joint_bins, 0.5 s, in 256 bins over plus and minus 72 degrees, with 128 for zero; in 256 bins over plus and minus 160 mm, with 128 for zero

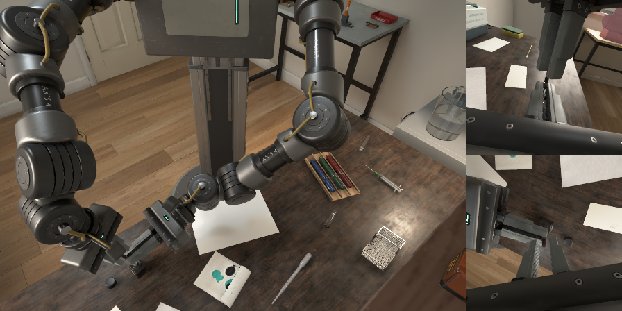R joints 92 2 -129 45 -61 43 -117, 633 -132 112, -18 18 -97, 96 -20 -22, 18. L joints 64 6 -120 75 30 -27 -102, 619 -119 78, 68 -69 -26, -71 -70 0, 7. Torso joints 734. Base. Camera 924 124 707, -70 -5 -71, -7 100 0

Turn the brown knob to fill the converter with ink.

128 128 128 128 128 128 128 42 128 128 128 128 128 128 128 0 128 128 128 128
